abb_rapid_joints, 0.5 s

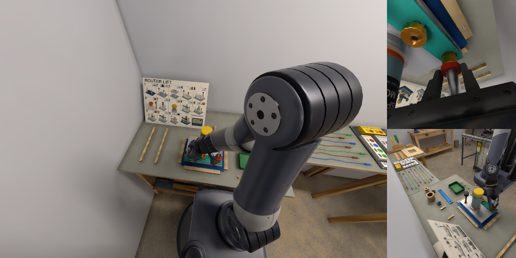R joints -28 23 126 74 23 68, 330 236 96, 17 50 -85, -95 31 0, 37. Torso joints 528. Base. Head 9 52. Camera 15 165 707, 61 9 -79, 15 -99 0
MoveAbsJ [-27.9,23.4,125.9,74.0,22.5,68.2], vmax, fine, tool0;
g_MoveTo 36.7;
Set_torso [528.3];
Set_base [0.0,0.0,0.0];
Set_head [8.6,52.0];

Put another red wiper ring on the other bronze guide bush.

MoveAbsJ [-27.7,23.8,125.9,75.1,22.5,66.8], vmax, fine, tool0;
g_MoveTo 49.7;
Set_base [-0.2,-0.1,0.0];
Set_head [8.5,51.9];
